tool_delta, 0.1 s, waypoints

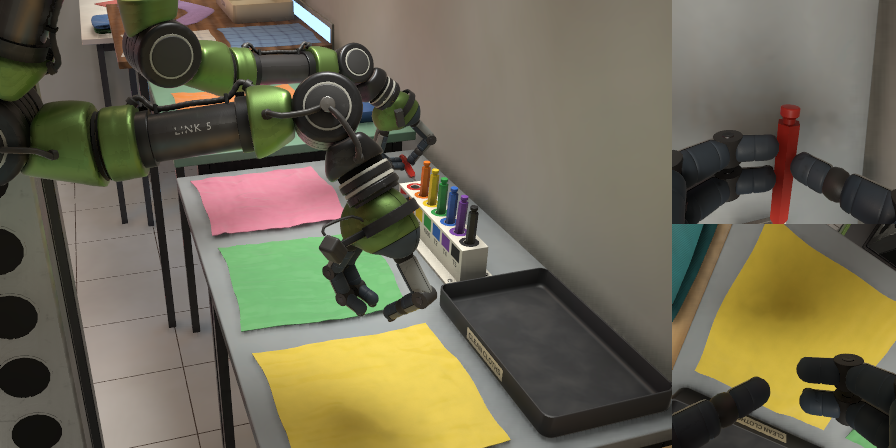R 47 487 724, 1 100 0, -79 0 61, 17, tips 0 -18 129, 12 17 131, -12 17 131. L 135 584 1380, 21 98 6, 97 -22 14, 8, tips 0 13 129, 12 -12 130, -12 -12 130. Base. Camera 634, 0 46 89, 100 0 0

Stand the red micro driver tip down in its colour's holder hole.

R501500500500500500501t500500500i500499500m500500500 L495505454491510522492t500497498i500502499m500502500 B500500500
